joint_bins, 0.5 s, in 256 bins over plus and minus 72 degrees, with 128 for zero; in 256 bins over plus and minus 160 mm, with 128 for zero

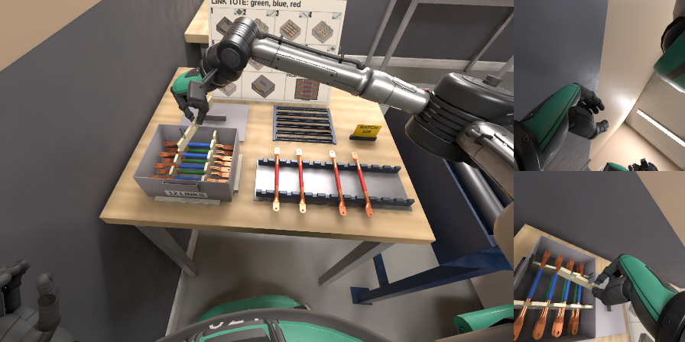R joints 79 27 -75 93 67 -56 8, 535 56 139, 10 4 -99, 55 83 9, 0, tips 15 38 124, 17 54 126, 7 44 65, -10 41 58, -21 39 54. L joints -56 17 -3 124 24 82 65, 205 245 193, 65 -45 61, -16 -87 -46, 21, tips 15 -29 124, 21 -64 126, 4 -65 125, -12 -65 122, -28 -67 110. Torso joints 281. Base. Head -10 49. Camera 114 -13 482, 58 -11 -81, -17 -99 1

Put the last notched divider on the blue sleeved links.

127 114 125 120 136 131 109 0 128 128 128 128 128 128 128 128 128 128 128 128 128 128 128 128 128 128 128 128 128 128 55 128 128 128 128 128 128 128 128 128 128 128 128 128 128 128 128 128 128 128 128 128
